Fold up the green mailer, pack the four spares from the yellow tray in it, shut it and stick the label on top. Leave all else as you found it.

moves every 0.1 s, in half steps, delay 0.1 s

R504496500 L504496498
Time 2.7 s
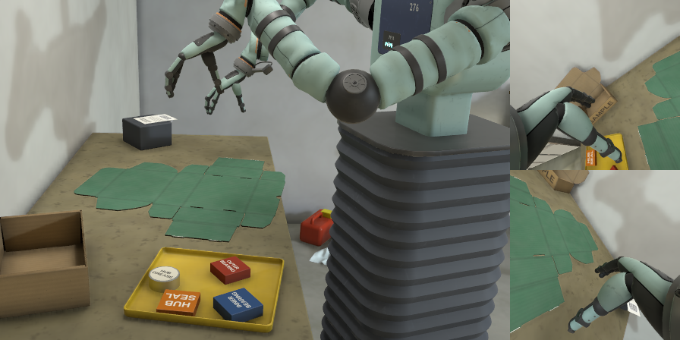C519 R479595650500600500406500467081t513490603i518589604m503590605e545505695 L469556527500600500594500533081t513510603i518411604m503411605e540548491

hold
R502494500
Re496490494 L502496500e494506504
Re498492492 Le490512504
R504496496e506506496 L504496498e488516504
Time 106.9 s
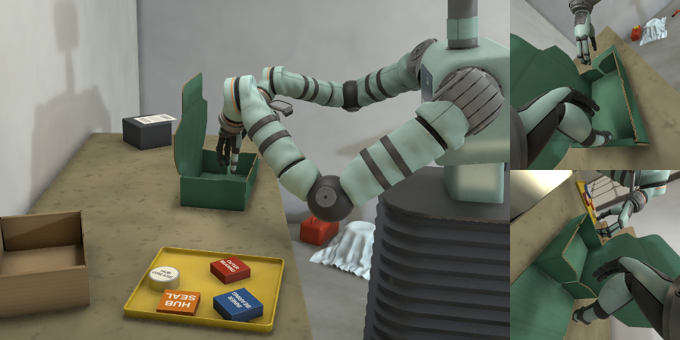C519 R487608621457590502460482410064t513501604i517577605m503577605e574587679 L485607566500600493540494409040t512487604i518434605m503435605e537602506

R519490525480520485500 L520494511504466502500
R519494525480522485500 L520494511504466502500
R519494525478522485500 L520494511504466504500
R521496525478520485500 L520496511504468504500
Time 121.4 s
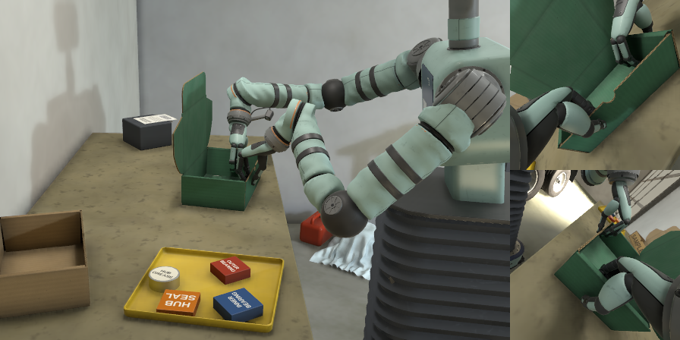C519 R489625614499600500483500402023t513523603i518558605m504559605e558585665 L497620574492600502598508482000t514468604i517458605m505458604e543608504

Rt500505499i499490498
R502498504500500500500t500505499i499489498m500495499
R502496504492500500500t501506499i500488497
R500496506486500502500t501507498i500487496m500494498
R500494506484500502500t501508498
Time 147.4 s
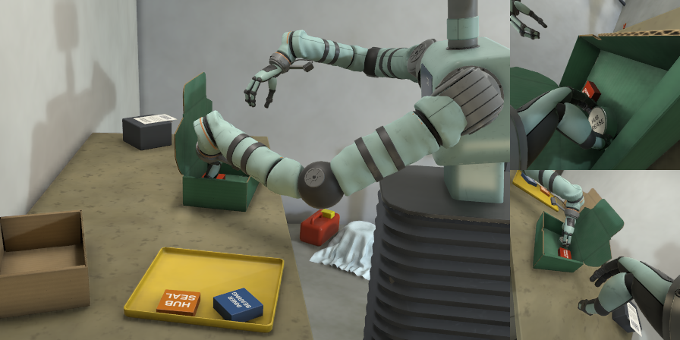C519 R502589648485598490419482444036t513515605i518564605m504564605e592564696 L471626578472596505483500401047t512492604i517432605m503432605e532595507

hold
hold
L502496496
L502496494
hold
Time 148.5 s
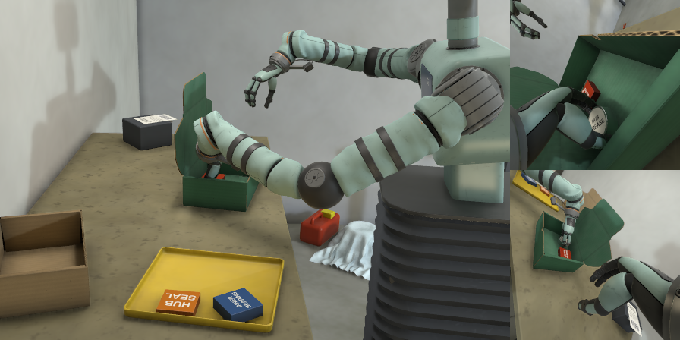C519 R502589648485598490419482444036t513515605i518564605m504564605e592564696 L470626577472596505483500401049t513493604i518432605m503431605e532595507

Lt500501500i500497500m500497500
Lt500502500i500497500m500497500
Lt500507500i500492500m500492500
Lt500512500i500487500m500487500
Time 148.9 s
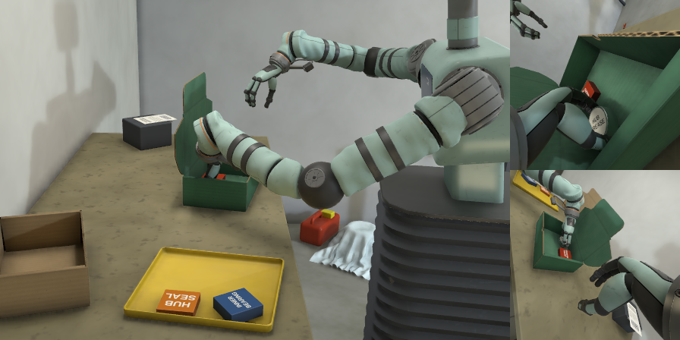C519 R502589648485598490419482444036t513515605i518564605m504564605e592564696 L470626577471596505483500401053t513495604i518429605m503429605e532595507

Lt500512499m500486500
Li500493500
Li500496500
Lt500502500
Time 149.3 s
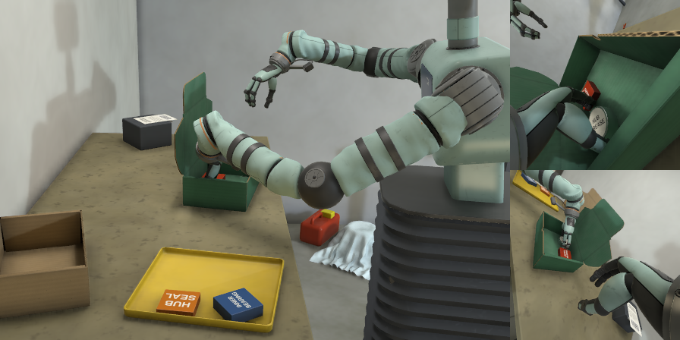C519 R502589648485598490419482444036t513515605i518564605m504564605e592564696 L470626577472596505483500401080t513507604i518415605m503414606e532595507

hold
hold
hold
hold
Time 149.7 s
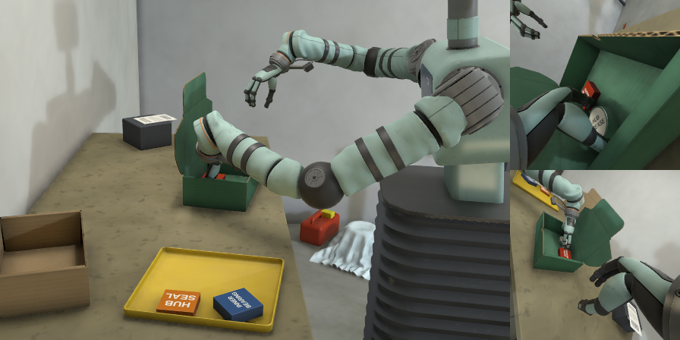C519 R502589648485598490419482444036t513515605i518564605m504564605e592564696 L470626577472596505483500401081t512509604i518415606m503413605e532595507

Li500498499
hold
L504492498
L504486496
L504474496
L504460496
L508444494
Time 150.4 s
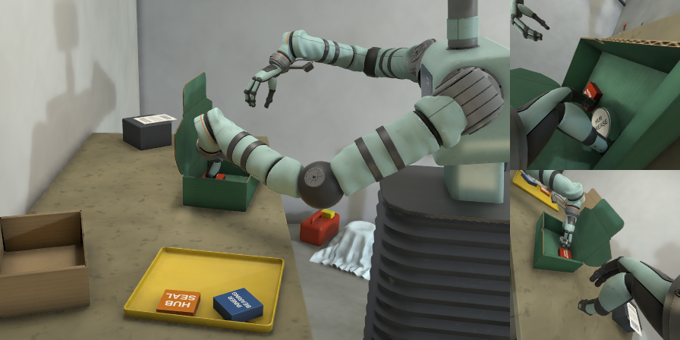C519 R502589648485598490419482444036t513515605i518564605m504564605e592564696 L471623577471596505483500401081t512509604i518416606m503413605e531593506

L516428488
L521422475500498500500e491484476
L525426459502496498500
L524434441504492498500
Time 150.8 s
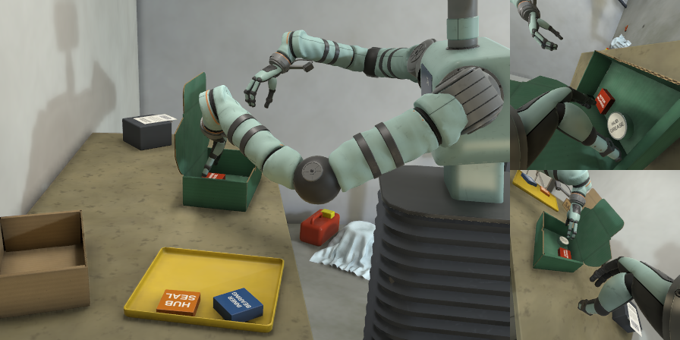C519 R502589648485598490419482444036t513515605i518564605m504564605e592564696 L474610574471596505484500401081t512509604i518416606m503413605e529591502

L520444423504486500500
L517454411504484500500
L515458404504484500500
L515460400504482498500e526492423
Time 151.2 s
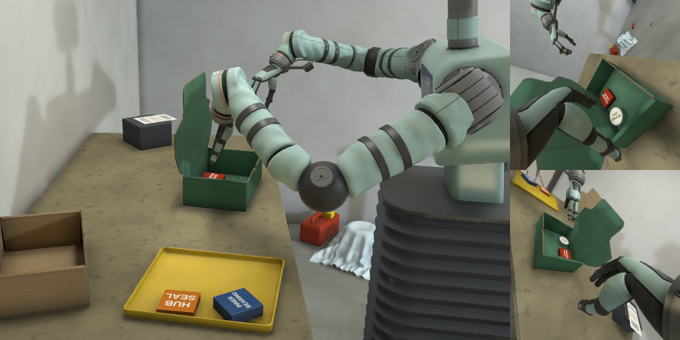C519 R502589647485598490419482444036t513515605i518564605m504564605e592564696 L478597559470595505493503400081t512509604i518416606m503413605e531589487

L515462398506480498500e530492425
L515470400504480500500e536492427
L513482400500480500500e542492431
L513498398498480500500e548496435
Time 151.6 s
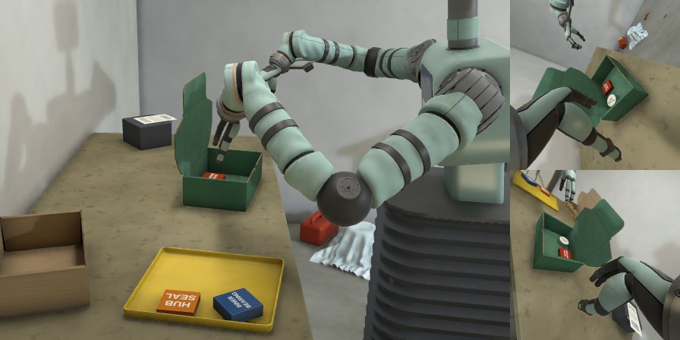C519 R502589647485598490419482444036t513515605i518564605m504564605e592564696 L481590537470595504508507401081t512509604i518416606m503413605e538587470

L515512398498480498500e556504438
L515520398496480498500e558508446
L515524398494480500500
L515526400494480500500
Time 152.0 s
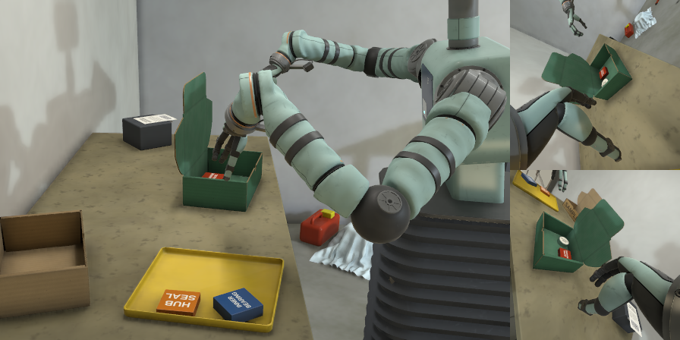C519 R502589647485598490419482444036t513515605i518564605m504564605e592564696 L484592515470595498522505403081t512509604i518416606m503413605e550587456

L515526400496478500500
L515526400496480500500e559512470
L517526399496482498500e555512476
L517524397498482496500e551506479
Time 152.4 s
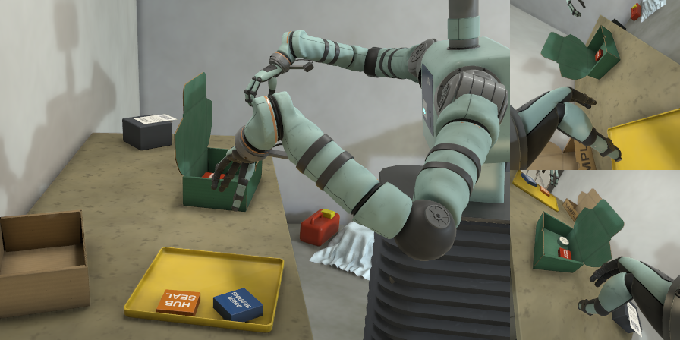C519 R502589647485598490419482444036t513515605i518564605m504564605e592564696 L487598492470595491537503407081t512509604i518416606m503413605e565589447

L517520397500484494500e548502483
L519520399500486494500e540500485
L519522401500486494500e536500487
L516528414502488494500e526504493
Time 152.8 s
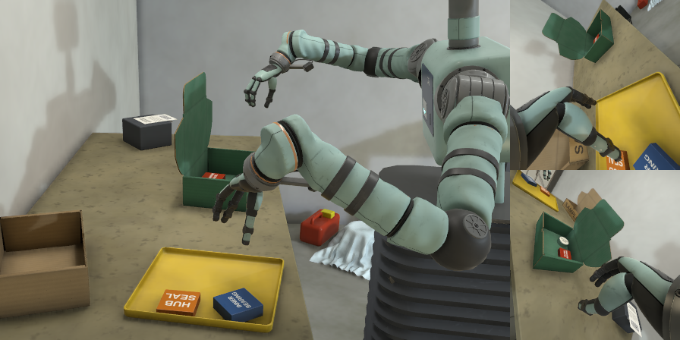C519 R502589647485598490419482444036t513515605i518564605m504564605e592564696 L491603470475596488548501412081t512509604i518416606m503413605e576590443

L512534432502490494500e518510501
L509540456
L505542478498496498500
L504536492
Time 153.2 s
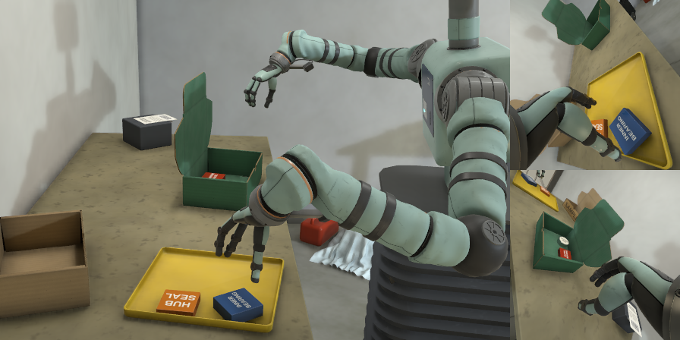C519 R502589647485598490419482444036t513515605i518564605m504564605e592564696 L494612454480597488554501416081t512509604i518416606m503413605e582593443

L504524498
L502512500
L502504500
hold
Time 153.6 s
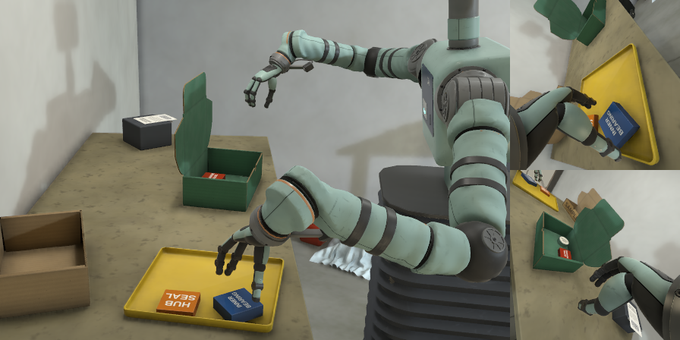C519 R502589647485598490419482444036t513515605i518564605m504564605e592564696 L494617454480597487555500416081t512509604i518416606m503413605e582595444

L502496502
hold
L502500500t500498501i500499500
L502506498t500491502i500502500m501503500
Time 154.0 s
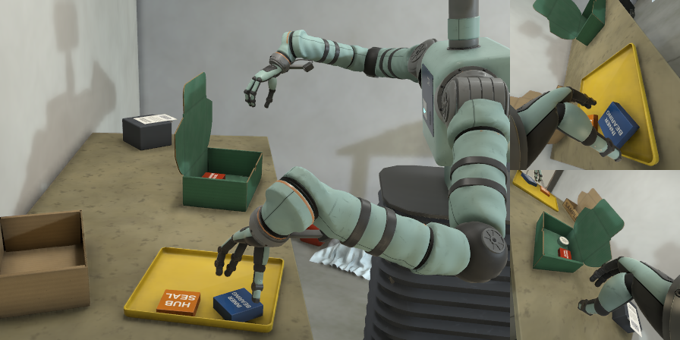C519 R502589647485598490419482444036t513515605i518564605m504564605e592564696 L494618454480597487555500416081t512509604i518416606m503413605e582595444

L502518496t500498501i500498500m501502500
L502530496t500493502i500502500m500503500
L502532498t501481502i500511502m500507500
L502528500t500498500i500501500m500501500
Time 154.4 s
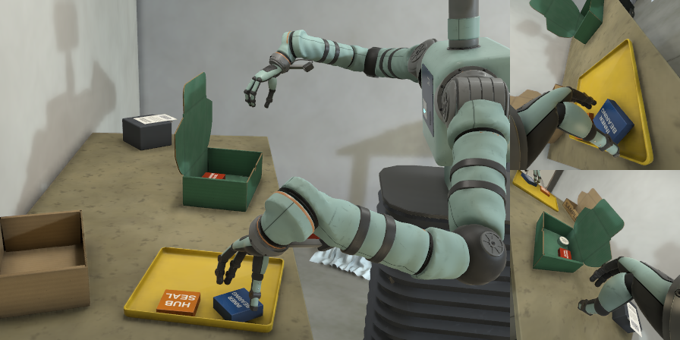C519 R502589647485598490419482444036t513515605i518564605m504564605e592564696 L494622453480597487555500416075t513504605i518417606m504415605e583598446

L502518502t500507498i500496499
Lt500513497i500492498m500497500
Lt500507499i500496499
L502496500
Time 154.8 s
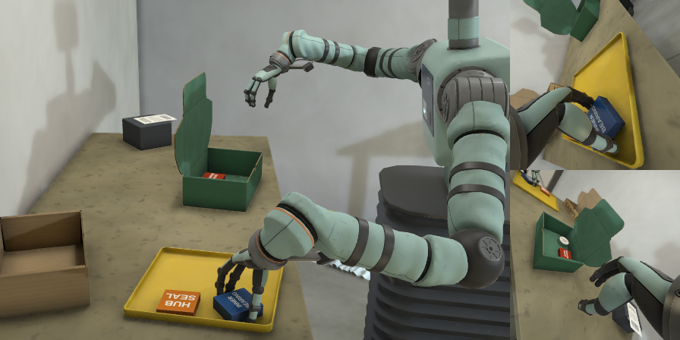C519 R502589647485598490419482444036t513515605i518564605m504564605e592564696 L494627453480597487555500416074t513503605i518417606m504416605e583600447

hold
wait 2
L502496502
hold
hold
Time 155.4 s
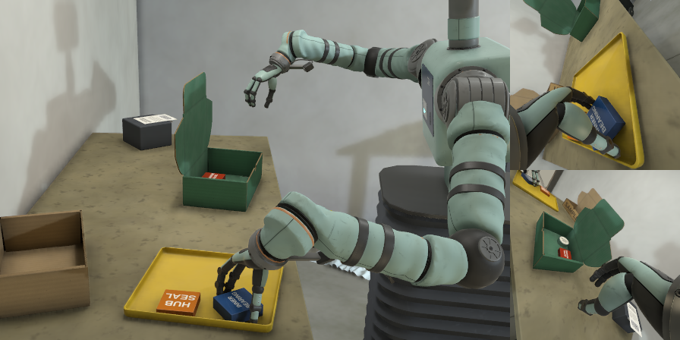C519 R502589647485598490419482444036t513515605i518564605m504564605e592564696 L494627453480597487555500416077t513506605i518416605m504416605e583600447

hold
Lt500496500i500505500m500504500
hold
Lt500496500i500504500m500504500
Lt500497500i500504500m500505500
Lt500497500i500504500m500505500
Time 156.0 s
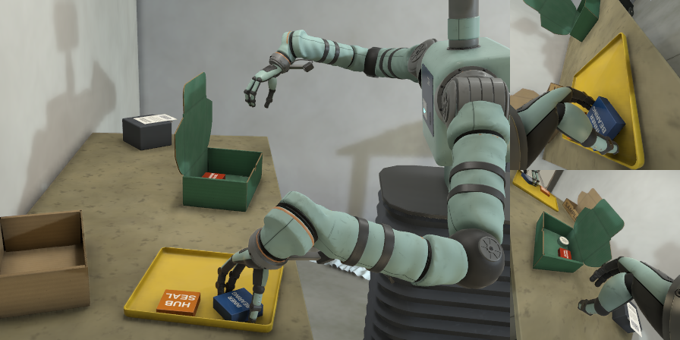C519 R502589647485598490419482444036t513515605i518564605m504564605e592564696 L494627453480597487555500416069t513502605i518421606m504420605e583600447

Lt500497500i500504500m500505500
Lt500497500i500504500m500505500
Lt500497500i500504500m500505500
Lt500497500i500504500m500505500
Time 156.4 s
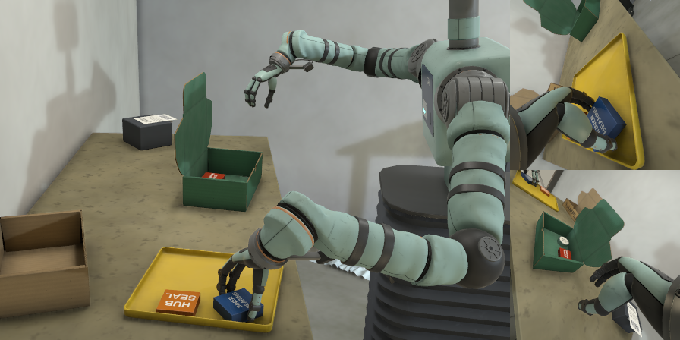C519 R502589647485598490419482444036t513515605i518564605m504564605e592564696 L494627453480597487555500416058t513497605i517427605m504427606e583600447

L502498500t500501500i500499500m500501500
Lt500496500i500502500m500501499
Lt500491500i500505500m500503499
Lt500488500i500508500m500504499
hold
Lt500488500i500508500m500506500
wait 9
L502488500
L502476500e494496498
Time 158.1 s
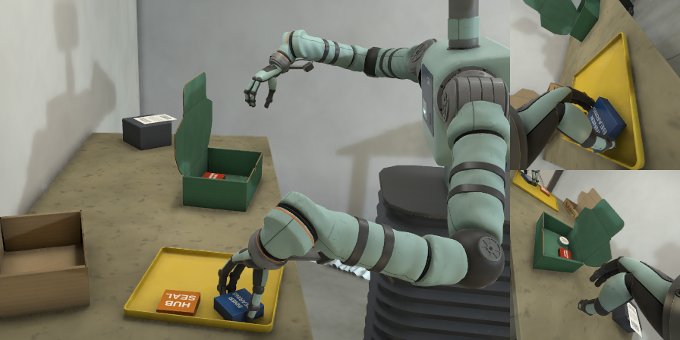C519 R502589647485598490419482444036t513515605i518564605m504564605e592564696 L494626453480597487555500416056t513496605i518428606m504428605e583599447

L502456502
L502442506500502500500
L501436522500504500500
L499440540502506500500
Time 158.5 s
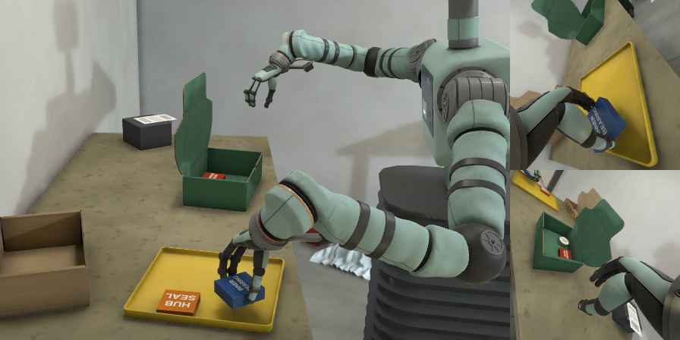C519 R502589647485598490419482444036t513515605i518564605m504564605e592564696 L494617454480597487554500416056t513496605i518428606m504428605e582596445

L500454564502508500500
L498470586502512500500e474496505
L497480598502514500500e468504513
L497486604502514498500e462504517
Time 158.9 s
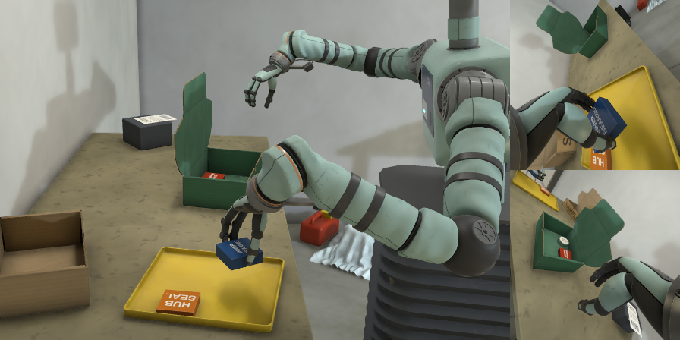C519 R502589647485598490419482444036t513515605i518564605m504564605e592564696 L493609470480597489548500412056t513496605i518428606m504428605e578592443

L499486606502514498500e459504519
L499486608502514500500
L497488606502516500500
L497488606504516500500
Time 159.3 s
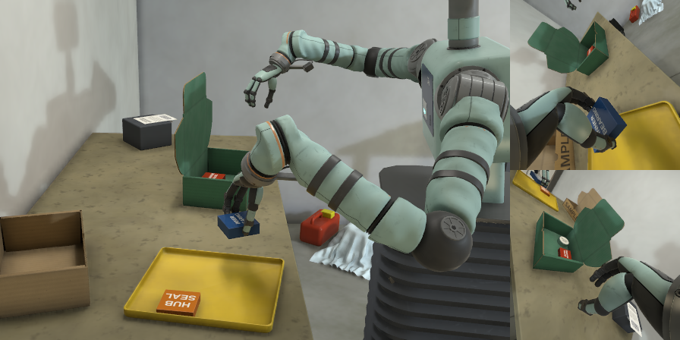C519 R502589647485598490419482444036t513515605i518564605m504564605e592564696 L492607493480598491538500408056t513496605i518428606m504428605e570593447

L497486606502516498500e439508542
L497486608502518498500
L495484608502518500500
L495484604500518500500
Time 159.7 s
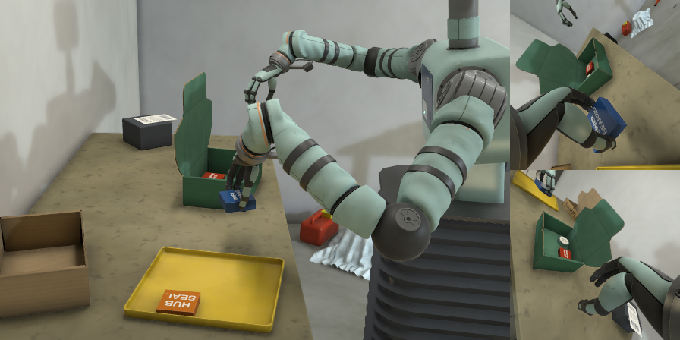C519 R502589647485598490419482444036t513515605i518564605m504564605e592564696 L491605517480598495526500403056t513496605i518428606m504428605e557593455

L495484604500518498500e436500566
L495484606502520498500e438502576
L495484606502520500500e442498578
L495486604500518500500t501488499e448494580
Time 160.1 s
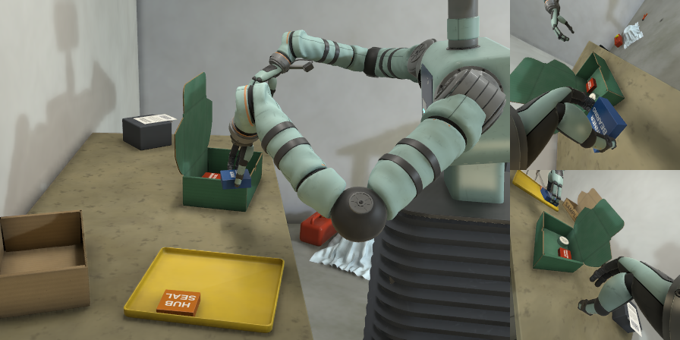C519 R502589647485598490419482444036t513515605i518564605m504564605e592564696 L489603540481598497512499401056t513496605i518428606m504428605e543592468

L497488604500518500500
L497490604502518500500
L497492604502516500500
L497494604502516500500e473490595
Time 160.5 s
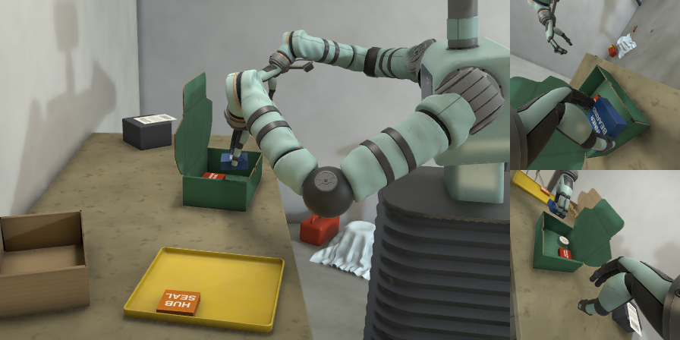C519 R502589647485598490419482444036t513515605i518564605m504564605e592564696 L488601566482598499497499400056t514496604i518428606m504428605e530589491

L497496604502516500500e481492597
L499504598502514500500
L502518584502512500500
L504534568502510500500
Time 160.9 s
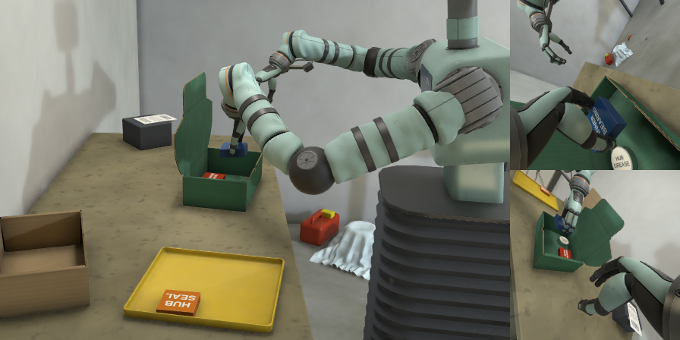C519 R502589648485598490419482444036t513515605i518564605m504564605e592564696 L487603588483599502486499401056t514496604i518428606m504428605e527587510

L505554546
L507568526
L506568512
L506562506
